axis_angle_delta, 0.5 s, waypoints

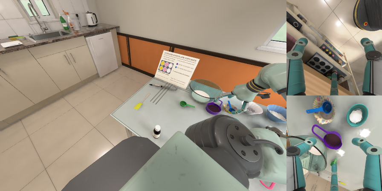R 54 -667 119, 22 -11 -97, -9 99 -14, 104, tips 0 -60 146, 52 30 147, -52 30 147. L 66 622 141, 0 0 -100, -1 -100 0, 142, tips 0 82 147, 71 -41 147, -71 -41 147. Base. Head -40 45. Camera 82 -53 548, 54 -46 -70, -64 -77 0

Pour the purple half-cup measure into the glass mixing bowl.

right position: 2.2 -0.8 -5.5; rotation: 0.45 0.50 0.73 0.7; gripper: 10.4; thumb: 0.0 0.0 0.0; index: 0.0 0.0 0.0; middle: 0.0 0.0 0.0
left position: 0.0 0.0 0.0
base: 0.0 0.0 0.0
head: 0.1 0.0
